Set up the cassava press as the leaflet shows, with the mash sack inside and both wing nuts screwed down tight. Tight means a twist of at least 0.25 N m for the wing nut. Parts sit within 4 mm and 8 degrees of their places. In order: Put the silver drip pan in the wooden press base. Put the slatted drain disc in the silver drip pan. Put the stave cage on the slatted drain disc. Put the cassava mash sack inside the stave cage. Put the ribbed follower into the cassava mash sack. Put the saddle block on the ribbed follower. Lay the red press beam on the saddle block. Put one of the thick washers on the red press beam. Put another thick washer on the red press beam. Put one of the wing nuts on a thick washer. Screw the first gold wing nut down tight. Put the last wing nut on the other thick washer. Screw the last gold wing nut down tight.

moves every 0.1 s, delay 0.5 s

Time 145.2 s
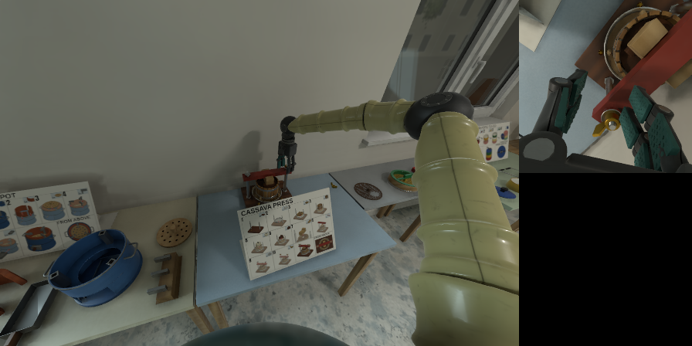C537 R530631443498600502434498575055e601537353

R499500499501465500500
R501499499501483500500
hold
hold
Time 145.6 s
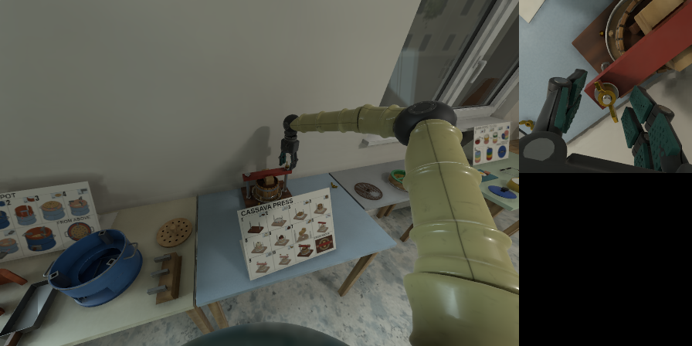C537 R534633452498600502423497563056e599542355

hold
hold
R499500500500500500460
R499500500500500500460
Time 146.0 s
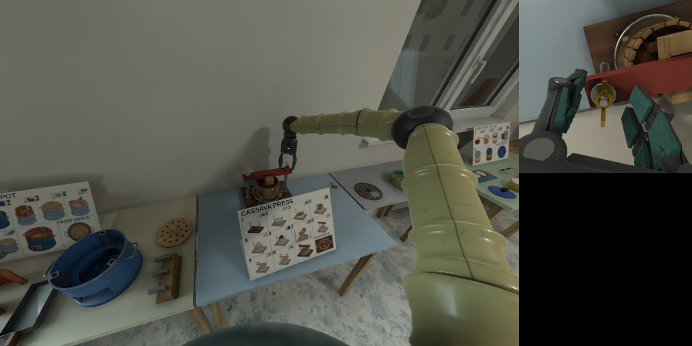C537 R534634452498600502403497524056e600545356

R499500499500500499460
R500499499500500499462
hold
hold
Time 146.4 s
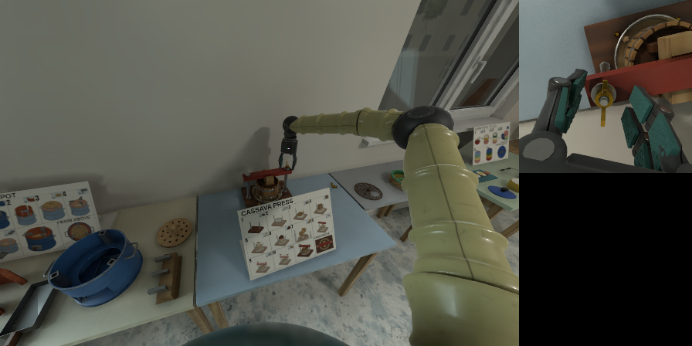C537 R534634452498600502403497523056e600545356

R498499500500505500500
R498499500500523501500
R498499500500541501500
R498499500500548501500
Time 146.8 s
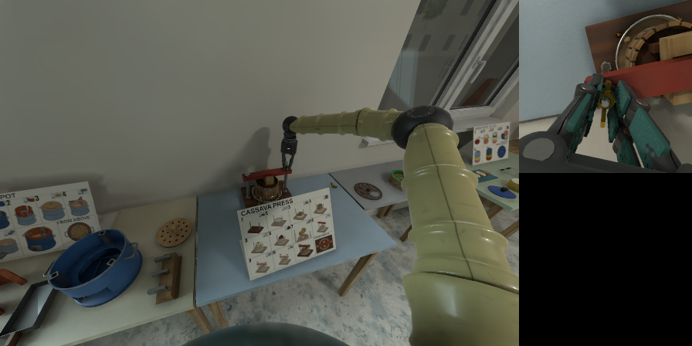C537 R534634452498600502403498523018e600545356

R498499500500550501500
R498499500501550500500e491487499
R499499500501550500500
R499499500501550500500
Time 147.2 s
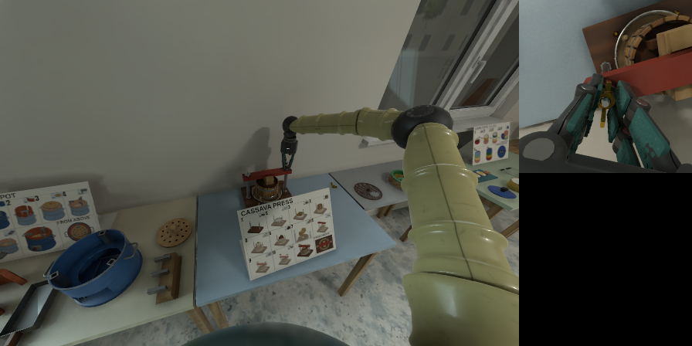C537 R534634452498600502407498538017e599544356

R499498500501545500500e491487499
R499498500501528500500
hold
R499498500500503500500
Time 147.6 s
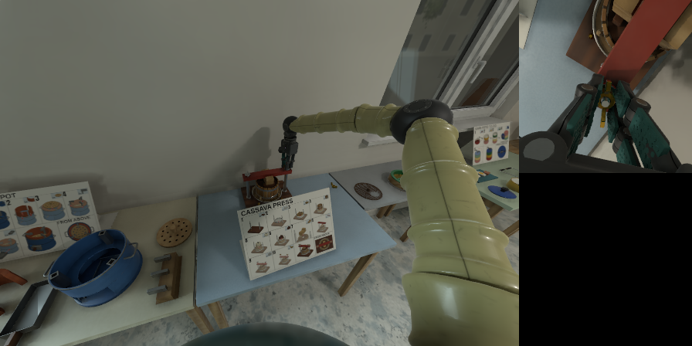C537 R534634452498600501456498590017e596540356

hold
R499498500500502500540
R499498500500502500540
R499499500500502500540
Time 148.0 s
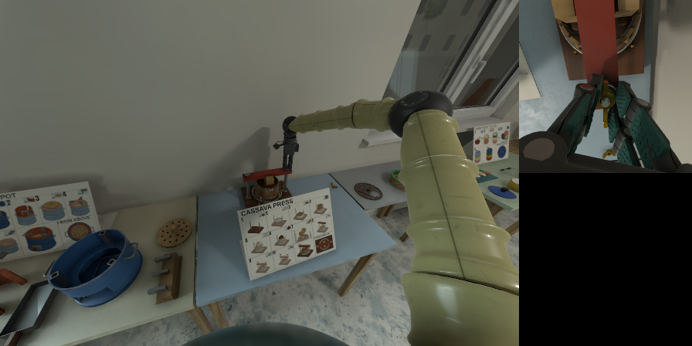C537 R534635452498600502513498599018e594536355

R500500499500501500533
hold
hold
R499497500
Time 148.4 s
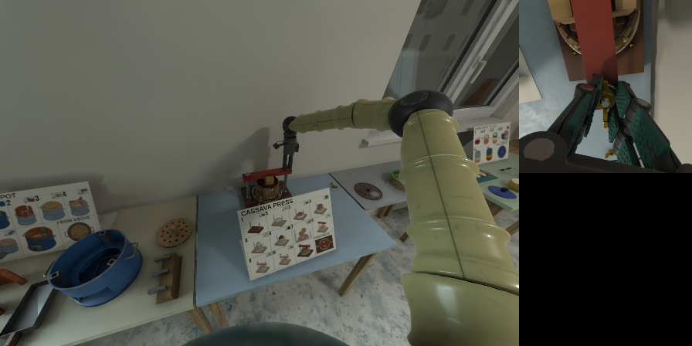C537 R534635452498600502514498599019e593536355

R499487500500499500500
R500476500
R500468499500499499500
R499469499
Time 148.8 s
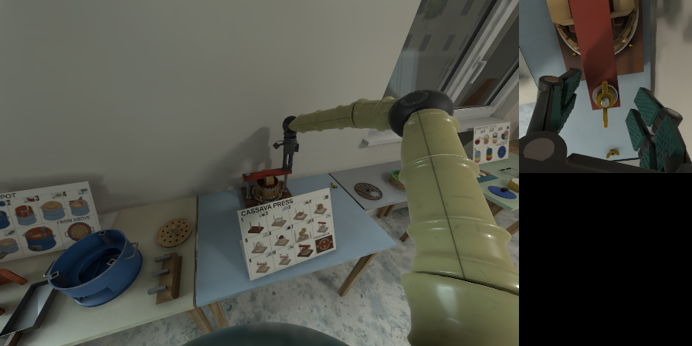C537 R534634452498600502516498599068e594535355

R499482500
R500494501
hold
hold
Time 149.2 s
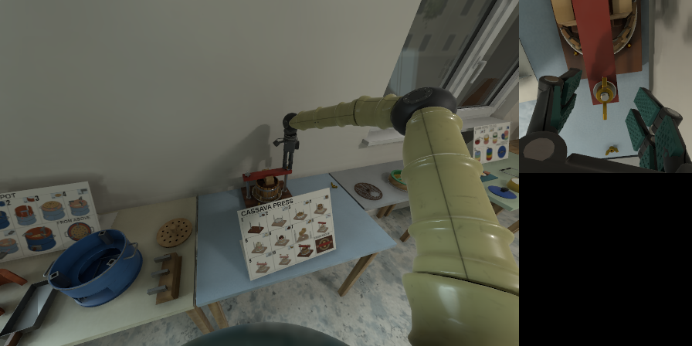C537 R534629452498600502515498599068e594533354

R517499503500505500478
R536500507500510500500
R548508509500512501500e518506495
R549518509500513501500
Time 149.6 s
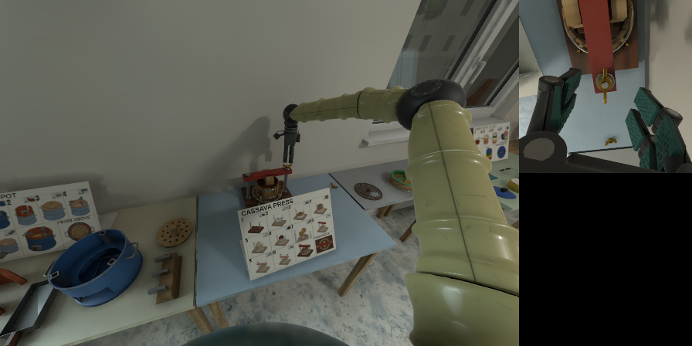C537 R534621452499600502514498599068e594530353

R546523509500514500500
R544526508499513499500
R544529508500513500500
R543532508500513500500
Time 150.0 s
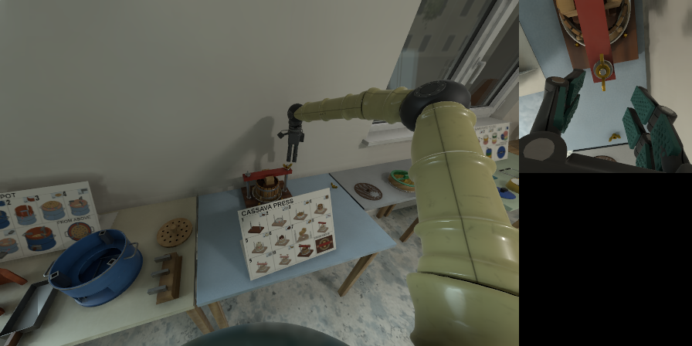C537 R542621454499600502522498598049e598531352

R542532508500514500500
R540532508500514500500
R541533507501513500500
R541533507501513500500
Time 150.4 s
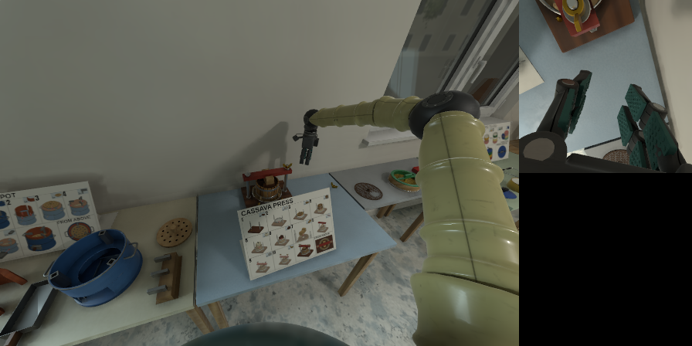C537 R562630458499600501541500591046e604536351

R541533508500513499500e501525505
R540534508500513499500e499527506
R538531508501513500500e501528505
R537527507501512500500
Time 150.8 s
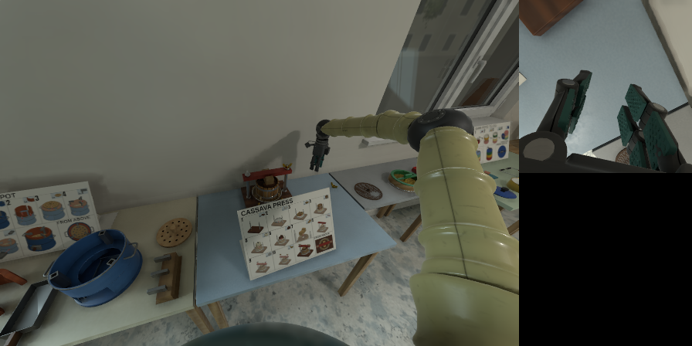C537 R581644462498600500559501581046e609547352

R533522506500510500500
R528518506500509500500
R523513506501507499500
R519509504501506499500
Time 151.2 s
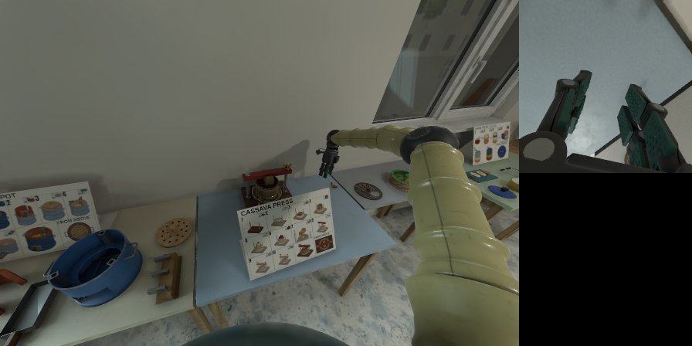C537 R599659466498600500574501567046e610559354

R511504502
hold
hold
hold
